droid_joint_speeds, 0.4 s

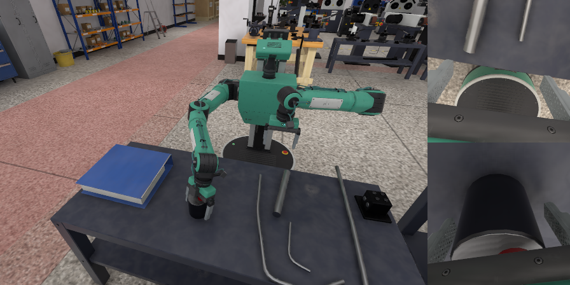R joints 94 10 -100 37 87 -81 60, 853 -183 612, 21 -14 -97, 53 85 -1, 110. L joints 114 29 -93 94 111 -97 66, 569 96 785, 0 0 -100, 0 -100 0, 110. Torso joints 242. Camera 1373 30 1317, -79 -22 -57, -27 96 0

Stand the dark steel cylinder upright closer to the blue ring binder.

[0.00, 0.00, 0.00, -0.01, 0.00, 0.00, -0.01, 0.50, 0.00, 0.00, 0.00, 0.00, 0.00, 0.00, 0.00, 0.00, 0.000]
